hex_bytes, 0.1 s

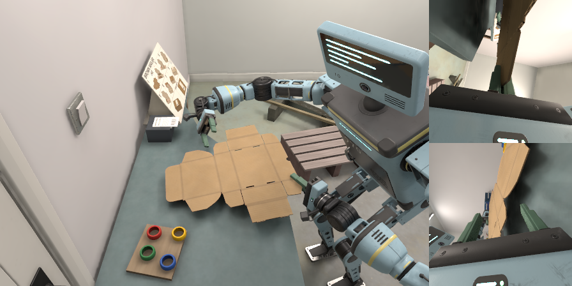R -37 780 1007, 19 15 -97, -38 92 6, 80. L 267 776 757, -55 1 84, -2 -100 0, 2. Base. Camera 864, -1 63 78, 100 2 0

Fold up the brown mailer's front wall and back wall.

7FF7FC80C81C83586946184D8277EE800800800FFF800800800
